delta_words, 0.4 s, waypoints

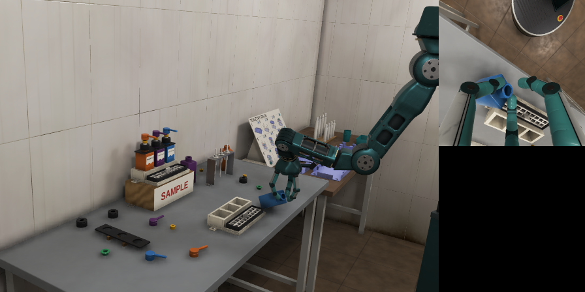R 280 615 1530, 0 100 0, -42 0 -91, 30, tips 0 -24 153, 19 11 152, -22 12 152. Base. Camera 702, 2 28 96, 100 -6 0

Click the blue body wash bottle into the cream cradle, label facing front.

R left 28 up 30 away 40 tipaway 0 close 2t500501500i500500500m502499500 B500500500
